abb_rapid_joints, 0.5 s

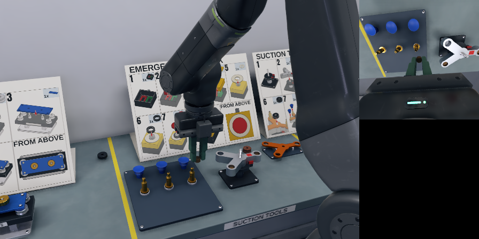R joints 1 34 102 1 43 22, 471 -70 104, 0 1 -100, -40 -92 -1, 14. Torso joints 509. Base. Camera 8 401 548, 67 -59 -46, -67 -75 -1
MoveAbsJ [0.9,34.0,102.4,0.6,43.3,22.2], vmax, fine, tool0;
g_MoveTo 14.3;
Set_torso [509.0];
Set_base [0.0,0.0,0.0];

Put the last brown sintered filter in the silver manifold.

MoveAbsJ [12.3,33.8,98.3,0.1,47.7,11.2], vmax, fine, tool0;
g_MoveTo 0.3;
Set_base [-0.1,0.0,0.0];
